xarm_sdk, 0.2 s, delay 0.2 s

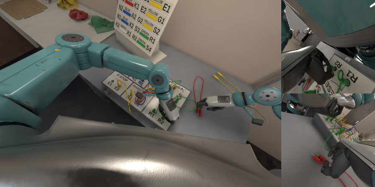R 326 -312 858, 1 0 -100, 15 99 0, 9, tips 18 30 106, 17 65 108, 7 43 74. L 237 -91 907, -1 -2 -100, 70 71 -2, 0, tips 18 -36 106, 19 -54 108, 6 -45 63. Base. Camera 125 9 1354, 44 6 -90, 14 -99 0
right.set_servo_cartesian([326.4, -311.7, 858.3, -180.0, 0.3, 171.2])
right.set_gripper_position(81)
right.move_thumb(17.8, 29.9, 106.5)
right.move_index(17.5, 64.6, 108.1)
right.move_middle(6.6, 43.4, 74.2)
left.set_servo_cartesian([237.4, -91.4, 907.4, -178.8, 0.1, 135.3])
left.set_gripper_position(0)
left.move_thumb(17.8, -35.9, 106.2)
left.move_index(18.7, -54.1, 108.3)
left.move_middle(6.5, -45.0, 63.0)
base.move(0.0, 0.0, 0.0)

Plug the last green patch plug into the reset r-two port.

right.set_servo_cartesian([326.4, -311.7, 858.1, -180.0, 0.2, 171.1])
right.set_gripper_position(80)
right.move_thumb(17.5, 29.6, 107.1)
right.move_index(17.4, 64.4, 108.0)
right.move_middle(6.1, 43.6, 73.9)
left.set_servo_cartesian([237.3, -89.7, 890.2, -179.1, -0.1, 135.2])
left.set_gripper_position(4)
left.move_thumb(19.8, -50.9, 98.2)
left.move_index(21.9, -39.9, 99.4)
left.move_middle(6.5, -44.4, 63.5)
